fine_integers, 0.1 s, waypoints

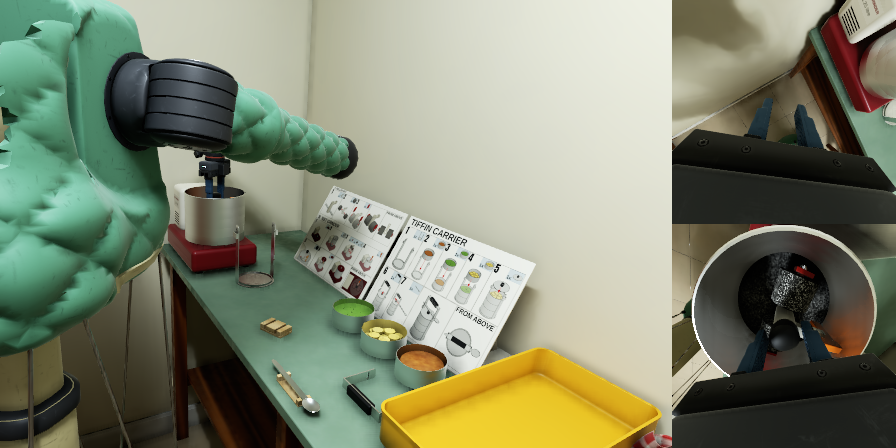R 798 113 1071, 0 0 -100, 99 -14 1, 47. L 588 420 1134, 40 4 -91, 9 -100 0, 32. Base. Camera -616 -657 1442, 93 23 -27, 26 -96 7
79783,11300,107117,23693,20550,33,4692,58846,42029,113411,-30532,-1363,-6474,3201,0,0,0

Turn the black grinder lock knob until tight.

79727,11279,107111,20613,23766,-17,4691,58874,41975,113402,-30576,-1273,-6443,3201,6,-1,-1
